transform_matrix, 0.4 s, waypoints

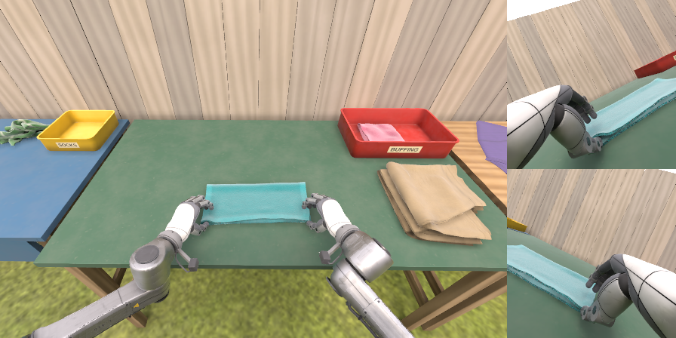R 578 -171 40, 51 30 -81, 83 8 55, 35, tips 14 25 134, 25 76 135, 6 76 135, -12 77 132. L 577 146 35, 57 -31 -76, -78 9 -62, 36, tips 14 -24 134, 25 -77 136, 7 -77 136, -12 -77 132. Base. Head 0 43. Camera 136 1 647, 73 0 -68, 0 -100 0
right matrix: -0.233 0.830 0.507 0.578 0.950 0.081 0.303 -0.171 0.210 0.552 -0.807 0.040; gripper: 0.035; thumb: 0.014 0.025 0.134; index: 0.025 0.076 0.135; middle: 0.006 0.076 0.135; ring: -0.012 0.077 0.132
left matrix: -0.259 -0.779 0.571 0.577 -0.947 0.088 -0.310 0.146 0.191 -0.620 -0.761 0.035; gripper: 0.036; thumb: 0.014 -0.024 0.134; index: 0.025 -0.077 0.136; middle: 0.007 -0.077 0.136; ring: -0.012 -0.077 0.132
base: 0.000 0.000 0.000
head: 0.001 0.750

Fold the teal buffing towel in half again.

right matrix: -0.210 0.880 0.426 0.569 0.952 0.085 0.294 -0.172 0.222 0.467 -0.856 0.058; thumb: 0.015 0.025 0.134; ring: -0.012 0.076 0.132
left matrix: -0.241 -0.834 0.496 0.564 -0.949 0.095 -0.301 0.146 0.204 -0.543 -0.814 0.050; thumb: 0.014 -0.025 0.134; middle: 0.007 -0.077 0.135
head: 0.003 0.750
